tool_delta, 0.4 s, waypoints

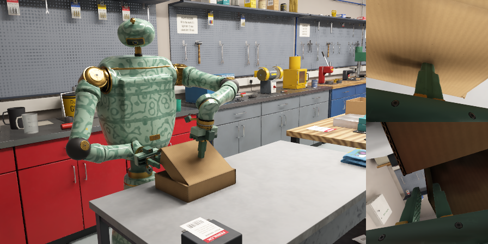R -104 415 1263, 61 8 -79, 79 -9 60, 22. L 61 388 1286, -14 99 8, 76 5 65, 0. Base. Camera 525, -1 19 98, 100 4 0

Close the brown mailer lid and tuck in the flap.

R500464476486515491494 L500500501 B500500500
